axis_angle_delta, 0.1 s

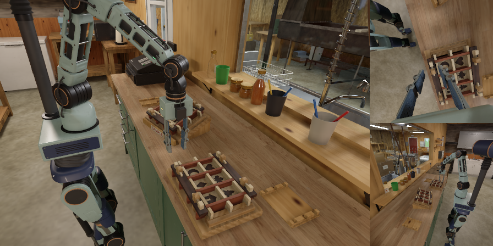R 339 -318 181, 1 0 -100, 100 -1 1, 44. Base. Camera 85 -947 650, 36 79 -49, 91 -41 2

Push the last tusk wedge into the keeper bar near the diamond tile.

position: 0.0 -0.8 4.4; rotation: 0.45 0.89 0.03 0.8; gripper: 8.4
